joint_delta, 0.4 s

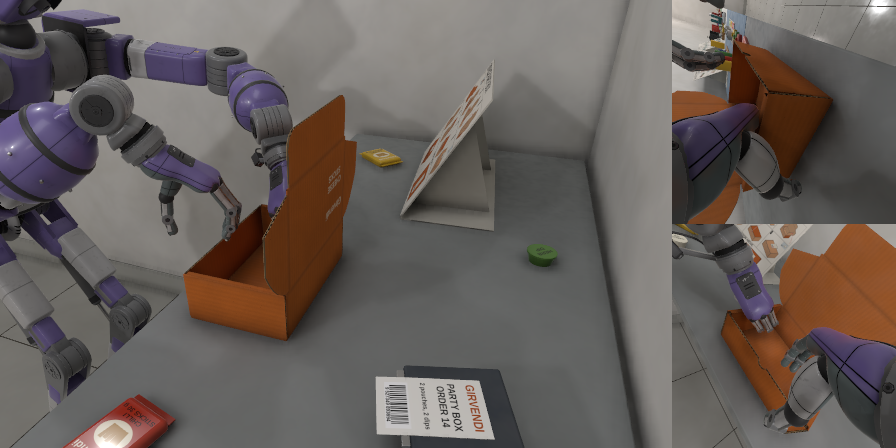R joints 90 27 -35 88 54 -89 2, 622 -124 967, -2 -1 -100, 83 56 -3, 67, tips 15 6 124, 21 87 125, 4 88 125, -12 88 121. L joints 115 26 -96 69 83 -35 -54, 715 63 884, 62 17 -77, -11 98 14, 50, tips 15 -14 124, 21 -80 126, 4 -80 125, -12 -80 121. Torso joints 375. Base. Camera 1111 -643 1336, -39 79 -47, 90 44 0

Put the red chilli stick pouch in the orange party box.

R500500500500500500500499t500500500m500500500r500500500 L503501501503499498502499t501501500i500500500m500500500r500500500 B500500500
